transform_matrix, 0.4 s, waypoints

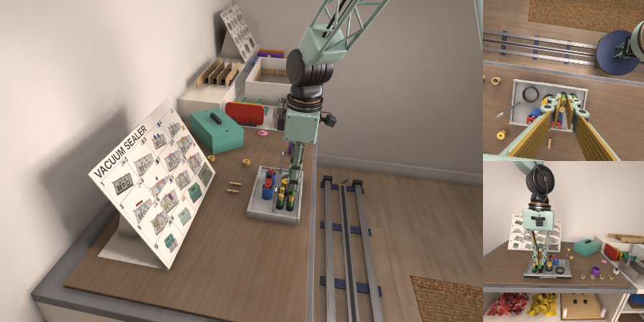R 396 -552 107, 0 0 -100, -2 100 0, 13. Base. Camera 387 225 674, 17 -82 -55, -97 -22 2
matrix: -1.000 -0.022 0.000 0.396 -0.022 1.000 0.001 -0.552 0.000 0.001 -1.000 0.107; gripper: 0.013
base: 0.000 0.000 0.000

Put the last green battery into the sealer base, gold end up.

matrix: -1.000 -0.022 0.000 0.396 -0.022 1.000 0.003 -0.552 0.000 0.003 -1.000 0.100; gripper: 0.010
